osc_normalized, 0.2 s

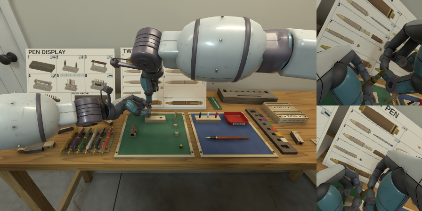R 807 31 111, 3 -1 -100, 99 -13 4, 0, tips 25 45 133, 28 70 135, 9 56 78. L 809 33 55, 8 -91 -40, -99 -13 10, 0, tips 25 -43 133, 28 -71 136, 9 -56 79. Base. Head 0 32. Camera 268 0 421, 84 0 -53, 0 -100 0

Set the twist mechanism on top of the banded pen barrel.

[-0.015, 0.005, -0.003, 0.026, 0.013, -0.668, 1.00, 0.000, 0.000, 0.000, 0.000, 0.000, 0.000, 0.000, 0.000, 0.000, 0.000, 0.000, 0.000, 0.000, 0.000, 0.000, 1.00, 0.000, 0.000, 0.000, 0.000, 0.000, 0.000, 0.000, 0.000, 0.000, 0.000, 0.000, 0.000, 0.000, 0.000]
